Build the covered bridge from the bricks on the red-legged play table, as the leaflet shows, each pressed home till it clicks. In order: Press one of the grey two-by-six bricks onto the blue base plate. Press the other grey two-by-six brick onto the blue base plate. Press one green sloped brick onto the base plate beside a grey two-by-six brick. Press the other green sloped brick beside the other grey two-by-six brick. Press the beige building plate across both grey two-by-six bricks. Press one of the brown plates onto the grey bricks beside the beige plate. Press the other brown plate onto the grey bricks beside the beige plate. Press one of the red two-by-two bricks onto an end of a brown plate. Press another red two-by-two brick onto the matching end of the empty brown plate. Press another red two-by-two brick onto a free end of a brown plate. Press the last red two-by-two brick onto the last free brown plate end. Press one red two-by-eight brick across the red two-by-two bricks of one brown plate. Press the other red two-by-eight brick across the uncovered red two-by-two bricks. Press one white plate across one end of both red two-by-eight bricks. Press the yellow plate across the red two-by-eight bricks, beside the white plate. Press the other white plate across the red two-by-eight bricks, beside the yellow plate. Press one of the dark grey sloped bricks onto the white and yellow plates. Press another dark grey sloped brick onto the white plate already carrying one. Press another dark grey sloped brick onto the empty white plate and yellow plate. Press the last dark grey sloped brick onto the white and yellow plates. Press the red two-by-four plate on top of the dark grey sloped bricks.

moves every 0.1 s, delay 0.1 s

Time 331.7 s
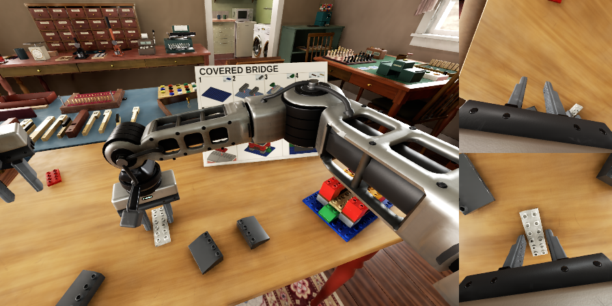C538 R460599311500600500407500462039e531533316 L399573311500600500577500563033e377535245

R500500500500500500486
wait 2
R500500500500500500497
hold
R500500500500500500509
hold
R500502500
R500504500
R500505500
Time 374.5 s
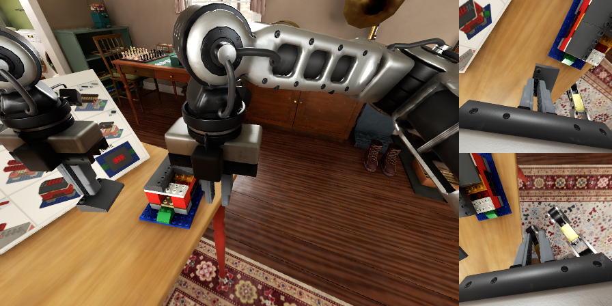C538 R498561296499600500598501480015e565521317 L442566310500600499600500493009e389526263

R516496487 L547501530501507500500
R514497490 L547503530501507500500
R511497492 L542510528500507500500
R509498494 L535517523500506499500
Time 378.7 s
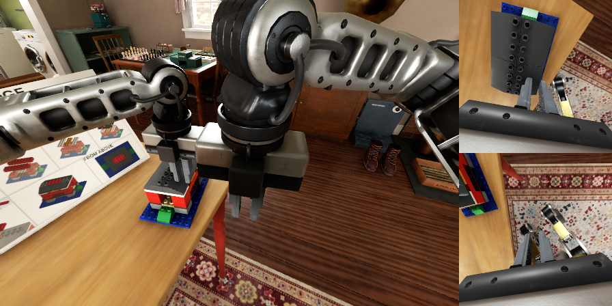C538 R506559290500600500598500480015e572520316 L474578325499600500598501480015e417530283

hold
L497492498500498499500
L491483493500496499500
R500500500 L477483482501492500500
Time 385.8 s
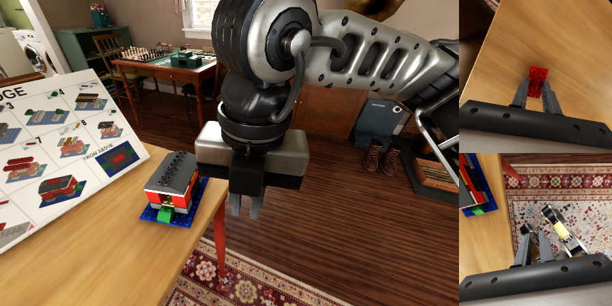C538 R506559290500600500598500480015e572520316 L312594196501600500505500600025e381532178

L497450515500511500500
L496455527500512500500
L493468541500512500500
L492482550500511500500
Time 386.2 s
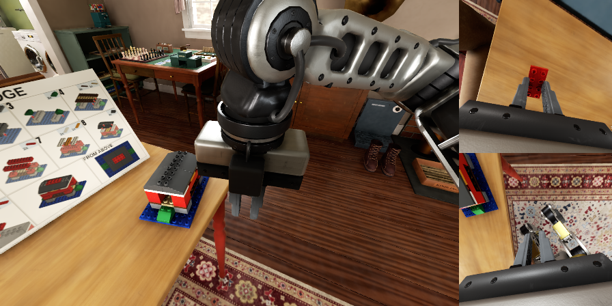C538 R506559290500600500598500480015e572520316 L310573204500600500521500598025e379529181

L495493555499511500500
L500498556500512500500
L510500554500512500500
L520500551500512500500
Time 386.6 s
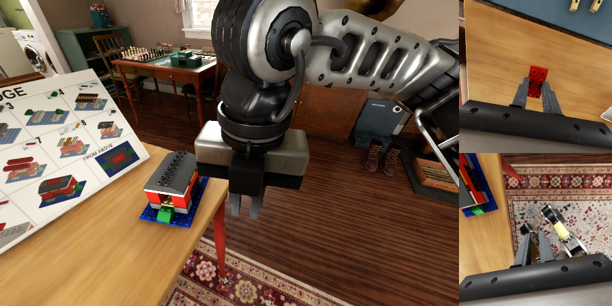C538 R506559290500600500598500480015e572520316 L310570229500600500540500592025e373531197

L530500544500511500500
L539500538501511500500
L544500533501511499500
L547500531500512499500
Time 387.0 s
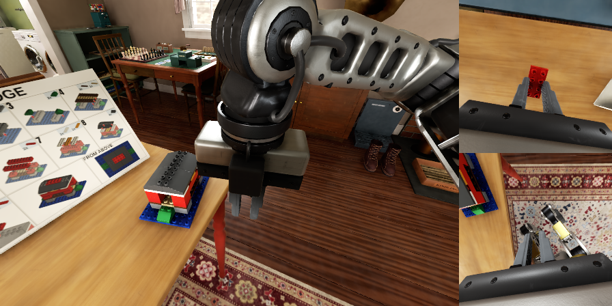C538 R506559290500600500598500480015e572520316 L326570247499600500555500584025e374530195

L547500530500512499500
L548500530500511499500
L548500530501511499500
L547500530501511499500
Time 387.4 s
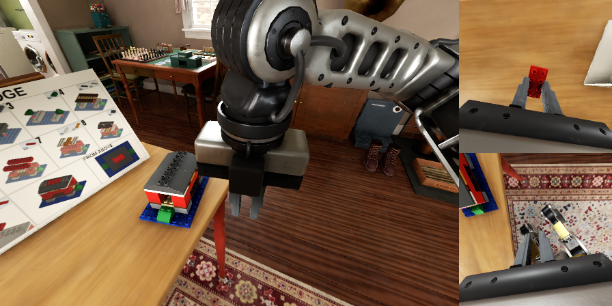C538 R506559290500600500598500480015e572520316 L346570259500600500568500573025e374530194

L547500530500511499500
L547500531500512500500
L547500531500512500500
Re500501500 L547499530500511499500e496502527
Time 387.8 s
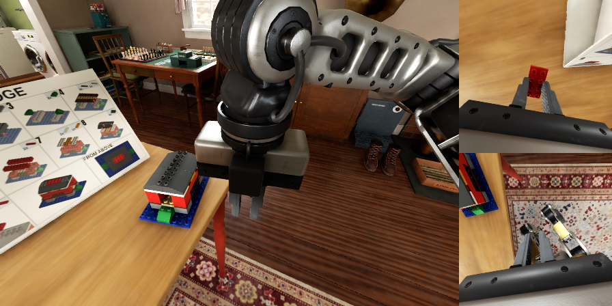C538 R506559290500600500598500480015e572520316 L364570271499600500578501562025e373531200

Re500497499 L547500530500511499500
L547499530500511500500
L547501530500512500500
L547500530501512499500
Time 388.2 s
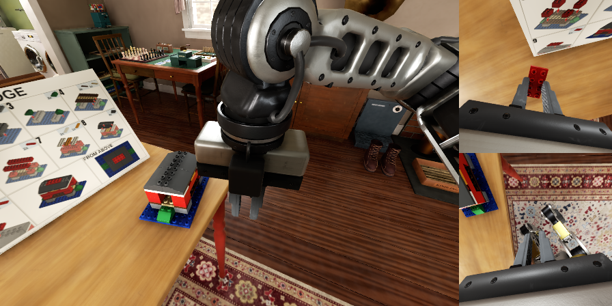C538 R506559290500600500598500480015e572519316 L387570285500600500589501546025e371533217

L547500530500511499500
L546500530500511500500e507499545
L546500531500511500500
L547499531501511500500
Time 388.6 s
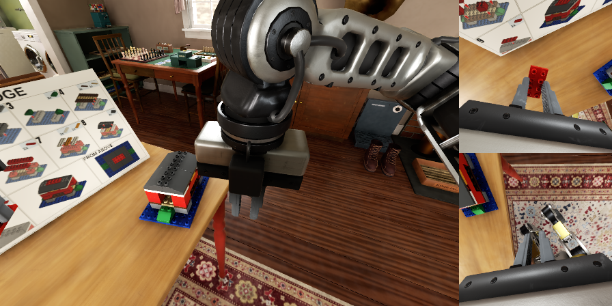C538 R506559290500600500598500480015e572519316 L404570296500600499595500533025e373534232

L547500530501512499500
L547500530500512499500e520493544
L547500530500511500500e525489542
L547500530501511500500
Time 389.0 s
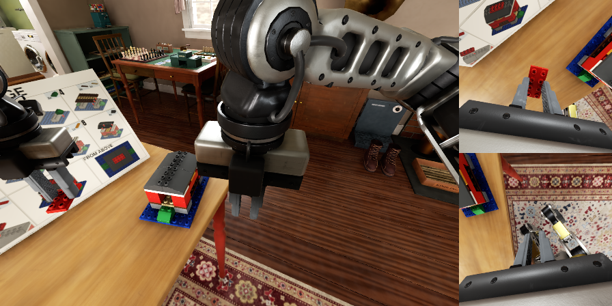C538 R506559290500600500598500480015e572519316 L427570311500600499599500514025e383531256

L547500530501512500500
L546500530500512500500
L547500530500511500500
L546501530501511499500
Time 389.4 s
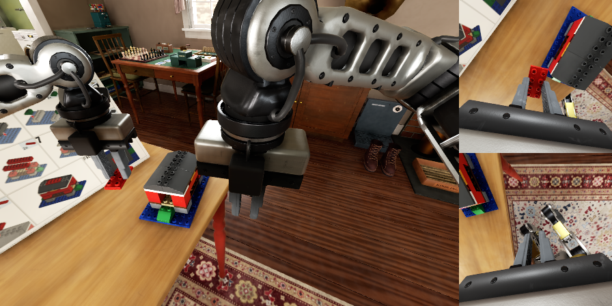C538 R506558290500600500598500480015e572519316 L445570322500600499600500499025e394530269

L544502529501511499500
L540503526501510500500
L530506519501507500500
L518508512501505500500
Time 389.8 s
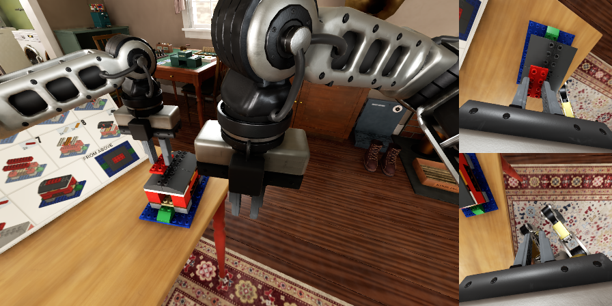C538 R506558290500600500598500480015e572519316 L463571333500600500599500483025e412529281

L508506506
hold
hold
hold
hold
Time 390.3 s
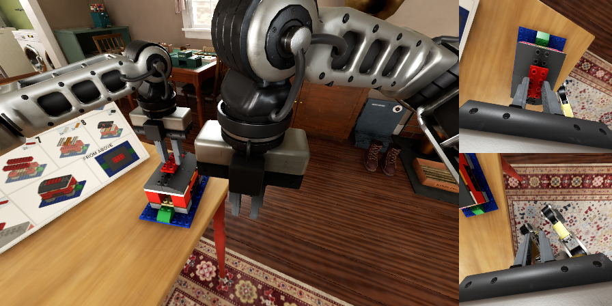C538 R506558290500600500598500480015e572519316 L466573336500600500598500481025e417530284

L499501500
L499503499
L499504499
L500504500
L500503500
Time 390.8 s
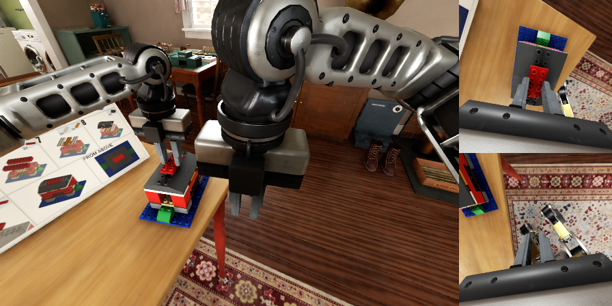C538 R506558290500600500598500480015e572519316 L466574335500600500598500481025e417530283

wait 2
L500501499
L500501498
L501501499
L503501501
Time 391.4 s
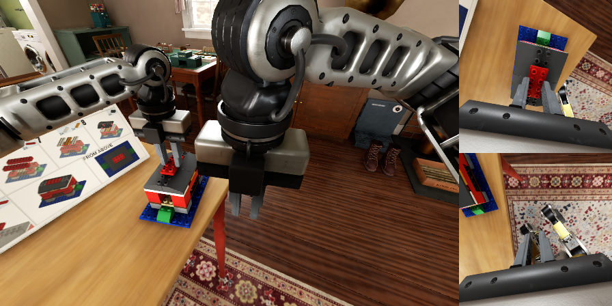C538 R506558290500600500598500480015e572519316 L466574335500600500598500481025e417531283

L502501502
L500500503
L497500502
L497500500
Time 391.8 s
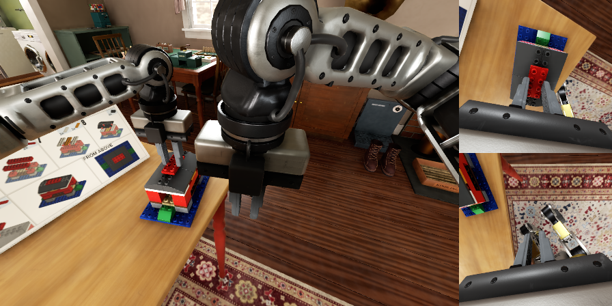C538 R506558290500600500598500480015e572519316 L466574336500600500598500480025e417531284

L498500498
L501501498
L502506499
L501511500
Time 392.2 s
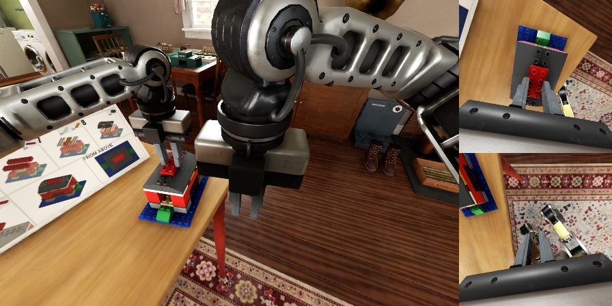C538 R506558290500600500598500480015e572519316 L466575336500600501598500481025e417531284

L501515500
L501518500
hold
L501514500
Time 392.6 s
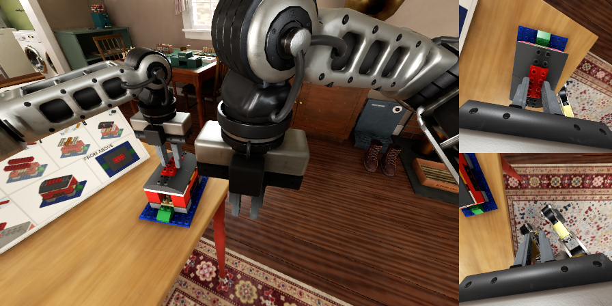C538 R506559290500600500598500480015e572519316 L466576336500600501598500481025e417531284

L501508500
L501502500
L501501500
hold
hold
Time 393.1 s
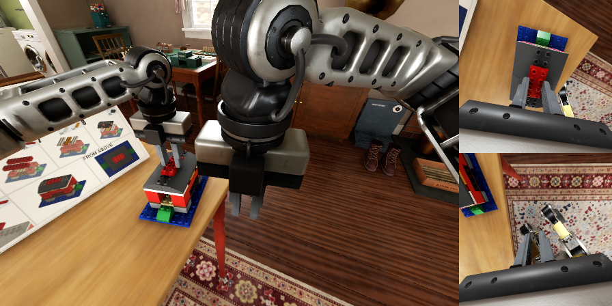C538 R506558290500600500598500480015e572519316 L466575335500600501598500481025e417531283

hold
R500500500500500500531 L501499500499500500510
L501498500499500500508
L500496500
L499493499
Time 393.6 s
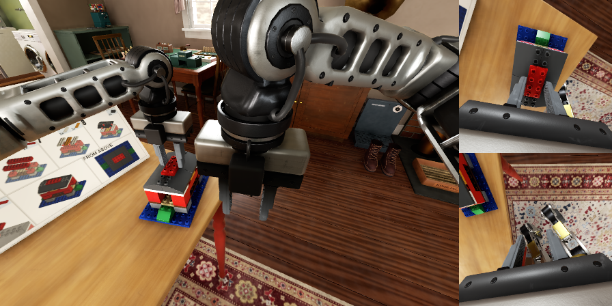C538 R506558290500600500598500480046e572519316 L466575335500600500598500481033e417531284

L495484494
L490474487
L484467478e476476486
L479466472e472468481
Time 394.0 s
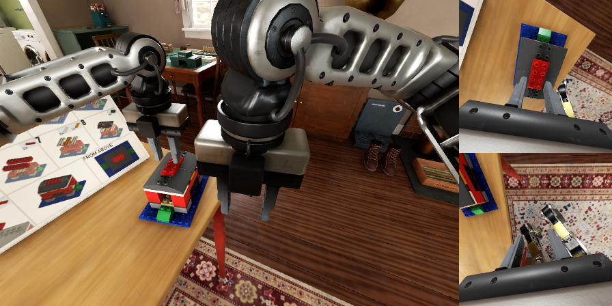C538 R506558290500600500598500480046e572519316 L464568333500600500598500481033e414528282

L478469470e472470478
L480474472e476475478
L485481479e482479481
L490488486
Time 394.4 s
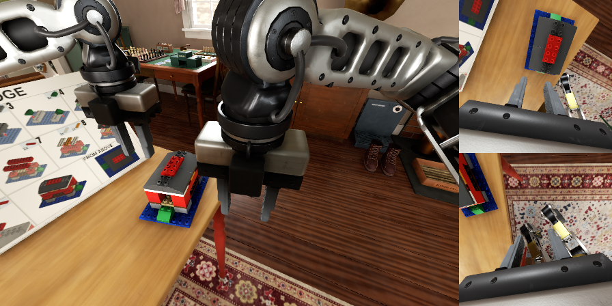C538 R506559290500600500598500480046e572519316 L455554320500600500598500481033e401514272

L495495494
hold
L500500500
hold
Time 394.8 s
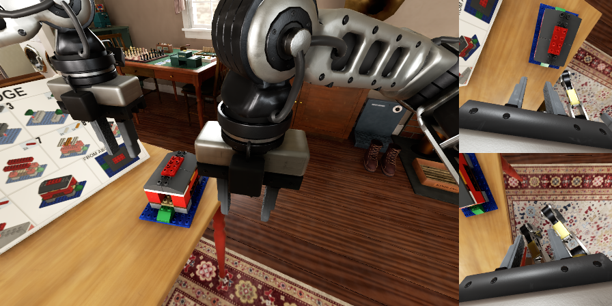C538 R506559290500600500598500480046e572519316 L453552317500600500598500481033e400513270

hold
hold
hold
hold
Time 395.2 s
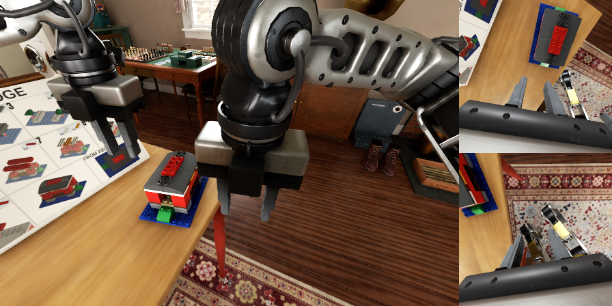C538 R506559290500600500598500480046e572519316 L453552317500600500598500481033e400513270

hold
hold
hold
hold
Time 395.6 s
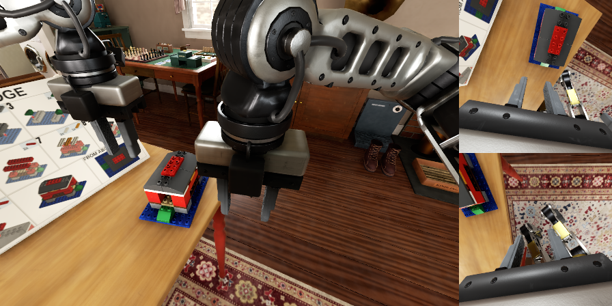C538 R506559290500600500598500480046e572519316 L453552317500600500598500481033e400513271

done
